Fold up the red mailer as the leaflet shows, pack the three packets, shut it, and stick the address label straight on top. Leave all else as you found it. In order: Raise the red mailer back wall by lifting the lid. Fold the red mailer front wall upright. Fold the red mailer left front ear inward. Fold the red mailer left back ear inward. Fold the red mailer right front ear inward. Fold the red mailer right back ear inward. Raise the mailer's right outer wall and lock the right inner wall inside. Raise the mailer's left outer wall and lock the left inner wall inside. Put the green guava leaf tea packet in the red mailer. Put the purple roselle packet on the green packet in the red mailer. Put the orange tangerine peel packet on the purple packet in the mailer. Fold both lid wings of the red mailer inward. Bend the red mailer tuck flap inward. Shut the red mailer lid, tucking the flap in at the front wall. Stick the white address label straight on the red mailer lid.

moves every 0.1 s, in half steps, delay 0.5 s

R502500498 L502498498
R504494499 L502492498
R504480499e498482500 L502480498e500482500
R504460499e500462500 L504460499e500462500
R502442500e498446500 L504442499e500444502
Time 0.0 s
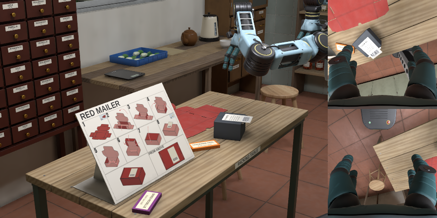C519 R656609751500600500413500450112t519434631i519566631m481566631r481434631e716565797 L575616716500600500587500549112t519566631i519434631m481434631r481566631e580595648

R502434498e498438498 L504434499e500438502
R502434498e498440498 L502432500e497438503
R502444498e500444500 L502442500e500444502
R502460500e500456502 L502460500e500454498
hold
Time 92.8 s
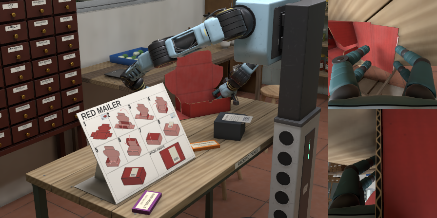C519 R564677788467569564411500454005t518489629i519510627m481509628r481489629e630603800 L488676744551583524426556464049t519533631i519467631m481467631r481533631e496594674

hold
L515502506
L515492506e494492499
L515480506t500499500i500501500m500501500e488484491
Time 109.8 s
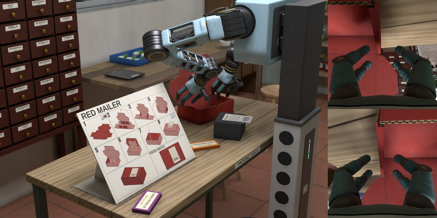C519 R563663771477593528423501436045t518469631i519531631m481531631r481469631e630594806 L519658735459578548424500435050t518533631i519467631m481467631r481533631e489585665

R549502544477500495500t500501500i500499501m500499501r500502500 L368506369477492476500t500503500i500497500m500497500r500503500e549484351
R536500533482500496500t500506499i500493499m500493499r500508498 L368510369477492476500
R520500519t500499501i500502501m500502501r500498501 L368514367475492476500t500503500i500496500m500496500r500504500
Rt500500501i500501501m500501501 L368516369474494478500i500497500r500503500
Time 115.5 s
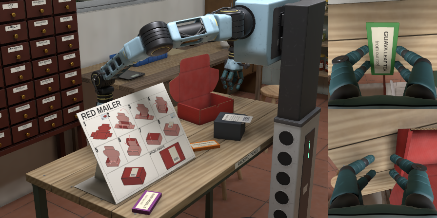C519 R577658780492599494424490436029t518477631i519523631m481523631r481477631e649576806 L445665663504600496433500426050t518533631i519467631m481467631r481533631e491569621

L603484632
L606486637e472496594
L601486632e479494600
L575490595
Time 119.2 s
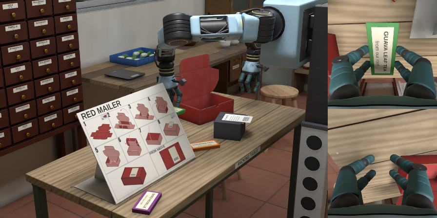C519 R595658768492599493426490433029t518477631i519523631m481523631r481477631e666576796 L500653693504600497435500424050t518533631i519467631m481467631r481533631e507564627

L602448565500426502500
L607452578502422502500e496480561
L606466592502422500500e499486586
L603478606502420500500e504490608
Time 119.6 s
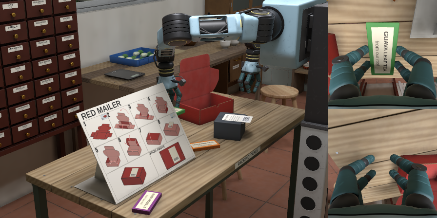C519 R595658768492599493426490433029t518477631i519523631m481523631r481477631e667576796 L500653693504600497435500424050t518533631i519467631m481467631r481533631e507564627

L600490617502418498500
L596498625502418498500
L590506627502420498500
L580516627502422498500e542526629
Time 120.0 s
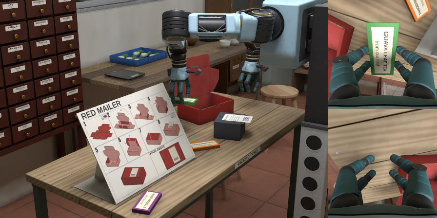C519 R595658768492599493426490433029t518477631i519523631m481523631r481477631e666576796 L515646703504600498468499405050t518533631i519467631m481467631r481533631e507562632

L566528624502426498500e552532621
L551542618502430498500e558540612
L534554604502442498500
L522564583504454499500
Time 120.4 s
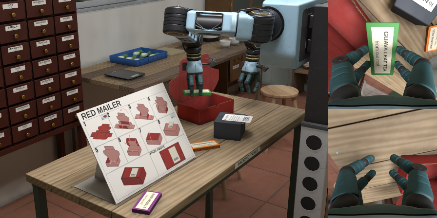C519 R595659768492599493426490433029t518477631i519523631m481523631r481477631e666576796 L530644722504600500512500401050t518533631i519467631m481467631r481533631e508561650

L512578554504470499500
L505594530504482501500
L502618511
L500632502e544578522
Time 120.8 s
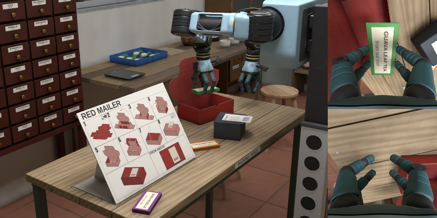C519 R595659768492599493426490433029t518477631i519523631m481523631r481477631e666576796 L541650744504600501554499416050t518533631i519467631m481467631r481533631e518568674

L498614498e541566518
L499582496t500495499i500508499m500508499r500492499
L499542496t500498500i500503500m500503500r500497500
Lt500501500i500499500m500499500r500501500
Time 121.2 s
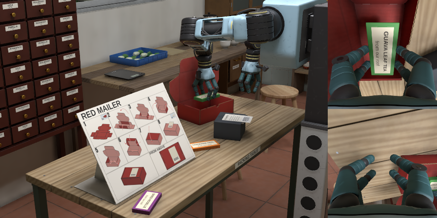C519 R595659768492599493426490433029t518477631i519523631m481523631r481477631e666577796 L543661751504600503565499424050t518533631i519467631m481467631r481533631e524575680

Lt500503500i500497500m500497500r500503500
L498500498t500505500i500495500m500495500r500505500
L498500498t500506500i500494500m500494500r500506500
Lt500504500i500496500m500496500r500504500
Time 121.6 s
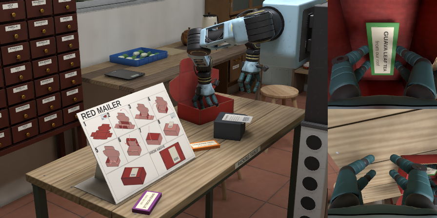C519 R595659768492599493426490433029t518477631i519523631m481523631r481477631e666576796 L543679751504600503565500424050t518533631i519467631m481467631r481533631e530586683

hold
hold
hold
hold
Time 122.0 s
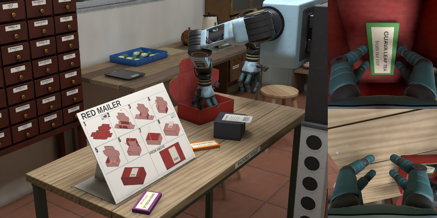C519 R595659768492599493426490433029t518477631i519523631m481523631r481477631e666576796 L543680751504600504565500424060t518538631i519462631m481462631r481538631e531587683

hold
L501498496
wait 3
L499446496
L497396493
L495364487500498498500e448416476
L493366476
L489376460498496500500
L484384443498494500500
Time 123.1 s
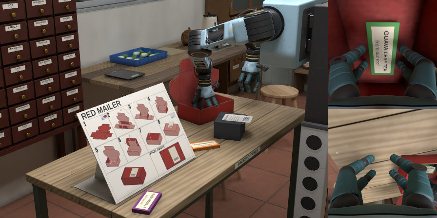C519 R595659768492599493426490433029t518477631i519523631m481523631r481477631e666576796 L543680751504600504565500424063t518540631i519460631m481461631r481540631e530586683

L477380421496492501500
L471374401496490499500e446414403
L466368388496490501500
L466366381496488501500
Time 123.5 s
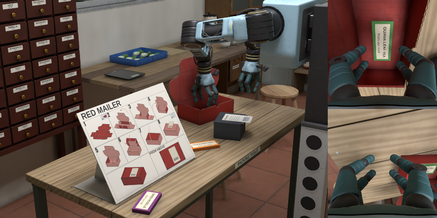C519 R595659768492599493426490433029t518477631i519523631m481523631r481477631e666576796 L542663750504600504566501425064t518540631i519460631m481461631r481540631e523576679

L467372384494488501500
L468384388494490499500
L469404392494490499500
L469424392494492501500e497468388
